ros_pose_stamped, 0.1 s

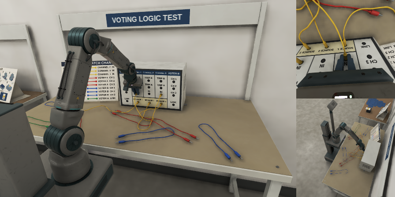R 645 -79 114, 51 1 -86, 0 100 1, 10. Base. Camera -413 -493 544, 88 28 -39, 29 -96 -4
pose: {position: {x: 0.6451, y: -0.0792, z: 0.1142}, orientation: {x: 0.000, y: 0.964, z: 0.003, w: 0.266}}
gripper: {position: 0.0105}
base: {forward: 0.0000, left: 0.0000, turn_left: 0.000}

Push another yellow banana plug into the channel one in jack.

pose: {position: {x: 0.6437, y: -0.0791, z: 0.1141}, orientation: {x: 0.000, y: 0.964, z: 0.004, w: 0.266}}
gripper: {position: 0.0223}
